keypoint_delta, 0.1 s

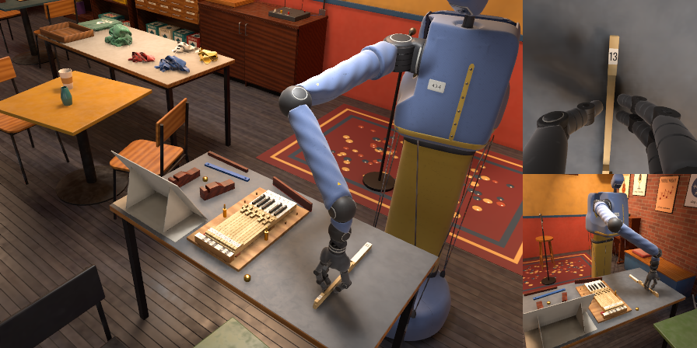R 286 1263 1188, 0 100 0, -78 0 63, 22, tips 0 -23 177, 15 22 178, -15 21 178. Base. Camera 1293, 1 55 84, 100 -2 0

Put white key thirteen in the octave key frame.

R500500500493499506507500494t500506500i500495500m500495500 B500500500
